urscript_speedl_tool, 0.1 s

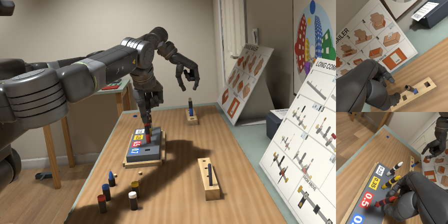R -90 250 969, 0 100 -1, 10 1 99, 12, tips 15 28 125, 15 66 126, 6 44 72, -10 40 65, -21 39 59. L 59 231 1290, 0 100 0, -100 0 0, 13, tips 15 -27 124, 15 -67 125, 7 -43 74, -10 -40 66, -21 -39 59. Base. Camera 371, -2 24 97, 100 10 0

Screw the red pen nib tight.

speedl(in_tool([-0.004, 0.003, 0.004, -0.04, -0.04, -2.06]), a=5) # right
rq_move(225) # right
set_thumb([0.000, 0.000, 0.000]) # right
set_index([0.000, 0.000, 0.000]) # right
set_middle([-0.001, -0.001, 0.011]) # right
set_ring([0.001, -0.002, 0.012]) # right
set_little([0.000, 0.000, 0.000]) # right
speedl(in_tool([0.000, 0.000, 0.000, 0.00, 0.00, 0.00]), a=5) # left
rq_move(220) # left
set_thumb([0.000, 0.000, 0.000]) # left
set_index([0.000, 0.000, 0.000]) # left
set_middle([0.000, 0.000, 0.000]) # left
set_ring([0.000, 0.000, 0.000]) # left
set_little([0.000, 0.000, 0.000]) # left
set_base([0.000, 0.000, 0.00])
